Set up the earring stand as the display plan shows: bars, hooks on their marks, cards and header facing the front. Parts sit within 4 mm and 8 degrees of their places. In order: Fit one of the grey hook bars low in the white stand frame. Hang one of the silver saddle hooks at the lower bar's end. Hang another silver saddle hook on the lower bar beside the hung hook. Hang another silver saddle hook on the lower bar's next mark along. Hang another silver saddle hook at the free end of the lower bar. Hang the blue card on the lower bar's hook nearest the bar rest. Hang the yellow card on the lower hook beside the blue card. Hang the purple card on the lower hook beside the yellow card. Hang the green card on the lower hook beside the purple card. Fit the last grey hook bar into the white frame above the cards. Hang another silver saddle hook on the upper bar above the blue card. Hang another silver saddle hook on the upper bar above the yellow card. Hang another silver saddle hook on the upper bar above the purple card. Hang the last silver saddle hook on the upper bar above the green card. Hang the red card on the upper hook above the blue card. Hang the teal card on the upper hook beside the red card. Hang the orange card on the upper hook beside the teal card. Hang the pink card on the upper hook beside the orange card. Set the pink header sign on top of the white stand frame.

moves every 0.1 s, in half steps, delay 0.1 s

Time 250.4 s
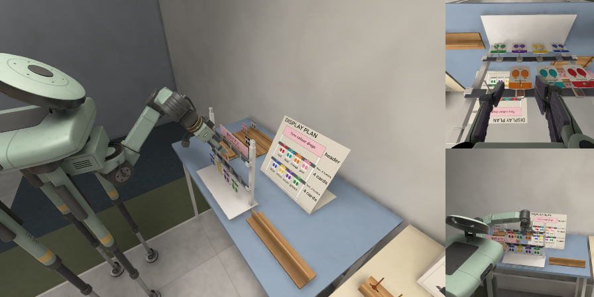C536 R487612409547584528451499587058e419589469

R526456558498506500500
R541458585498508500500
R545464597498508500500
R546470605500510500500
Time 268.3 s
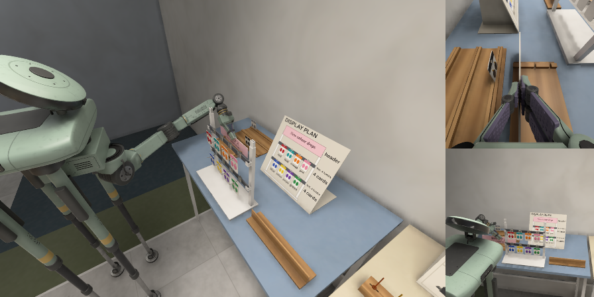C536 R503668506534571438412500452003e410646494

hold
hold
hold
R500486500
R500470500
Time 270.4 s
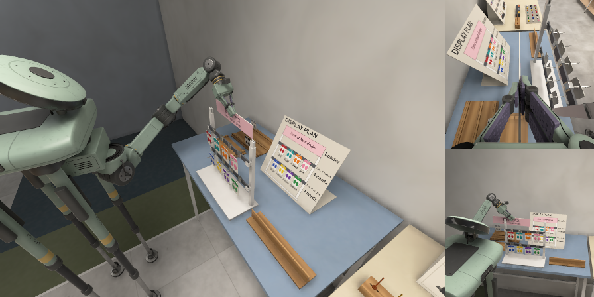C536 R503601461536572441413504451002e413613487

R499414423
R495418421501500496500
R492422414498500498500
R486430411496500499500
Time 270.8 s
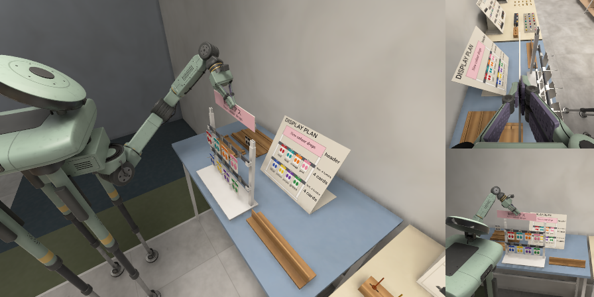C536 R503586447537572442413506451002e415604482

R483446407493500503500
R480464412491498507500
R483486431491498507500
R490506458493500505500
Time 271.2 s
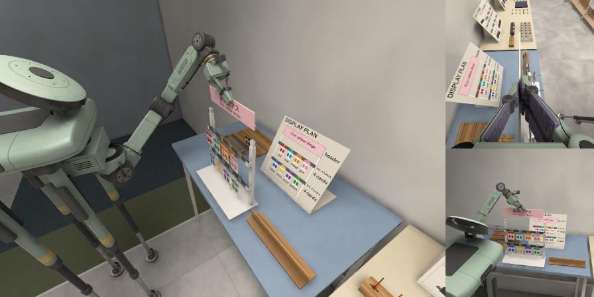C536 R499573427536570439413501450002e417597475

R498520484
R506526499
R506518503
R502508502
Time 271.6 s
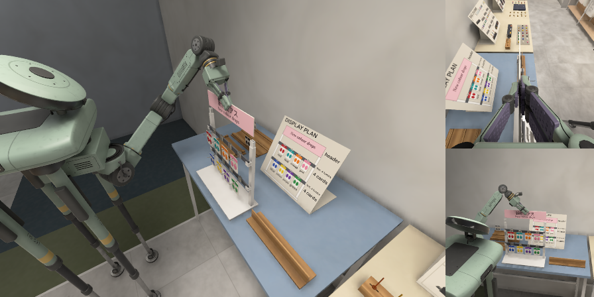C536 R499577423535570437413499450002e418600478

hold
hold
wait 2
R502504500
R504508501
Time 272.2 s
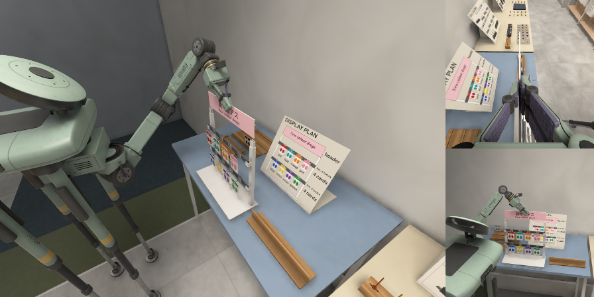C536 R499578423535570437413499451002e418601478

R504510503
R502510502
R500506500
R498504498
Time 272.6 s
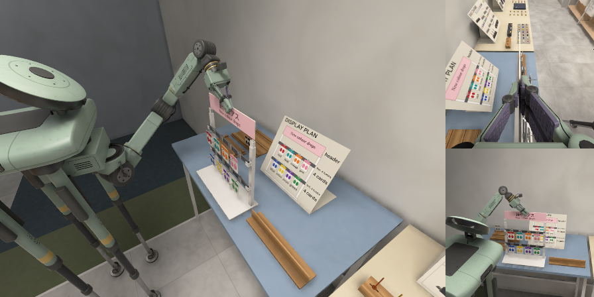C536 R500580424535570437413499451002e418602479

R496500497
R494500497498500500500
R492500497
R494502499
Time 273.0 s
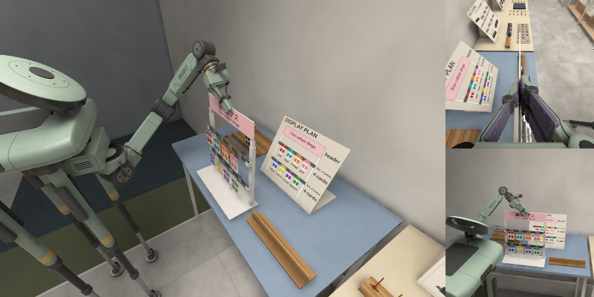C536 R499580423535570437413499451002e417602479

R498502502
R503504507
R505506507
R505508507
